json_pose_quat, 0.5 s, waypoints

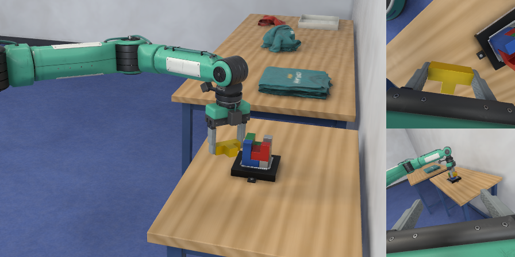R 446 -214 1186, 38 92 -13, 92 -39 -8, 110. L 696 414 974, -1 -1 -100, 65 76 -1, 75. Base. Camera 1067 -766 1560, -34 85 -40, 93 37 1
{"right": {"position": [0.446, -0.214, 1.186], "rotation": [0.389, -0.643, -0.393, -0.531], "gripper": 0.110}, "left": {"position": [0.696, 0.414, 0.974], "rotation": [0.002, -0.346, -0.938, 0.004], "gripper": 0.075}, "base": [0.000, 0.000, 0.000]}

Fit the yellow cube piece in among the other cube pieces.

{"right": {"position": [0.446, -0.213, 1.186], "rotation": [0.390, -0.642, -0.393, -0.531]}, "left": {"position": [0.733, 0.527, 0.976], "rotation": [0.000, -0.052, -0.999, -0.002], "gripper": 0.065}}
